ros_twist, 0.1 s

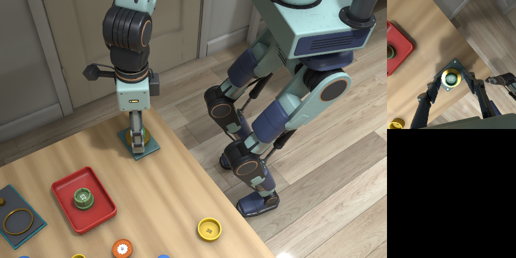R 500 263 37, 0 0 -100, -13 -99 0, 67. Base. Camera 553 811 722, -20 -60 -78, -96 26 5

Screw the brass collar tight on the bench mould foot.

twist: {linear: {x: -0.003, y: 0.002, z: 0.002}, angular: {x: -0.01, y: -0.01, z: 2.11}}
gripper: {position: 0.067}
cmd_vel: {linear: {x: 0.000, y: 0.000}, angular: {z: 0.00}}
